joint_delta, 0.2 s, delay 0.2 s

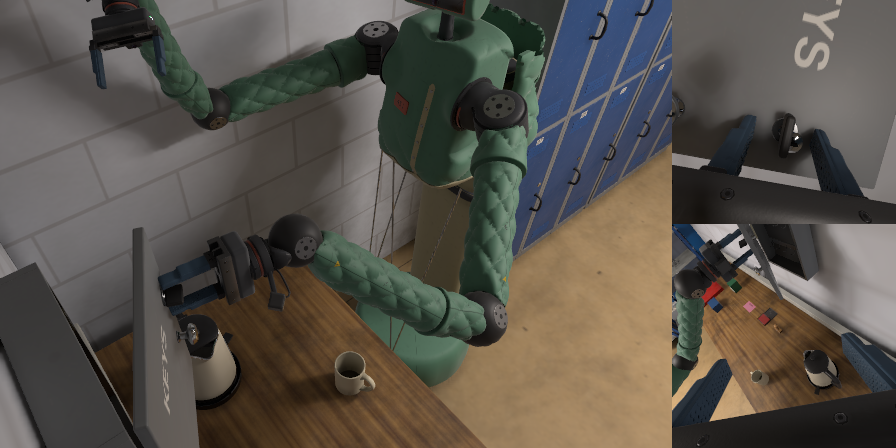R joints 81 12 -15 84 -108 105 2, 878 -80 1696, 35 74 -58, 83 -53 -18, 110. L joints 67 39 -29 91 31 -49 -65, 1038 370 1599, 99 -12 0, 0 0 100, 55. Torso joints 870. Camera 1155 915 2268, -43 -55 -72, -79 62 0

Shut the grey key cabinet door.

R500500500501500500501500 L538427481403396502528500
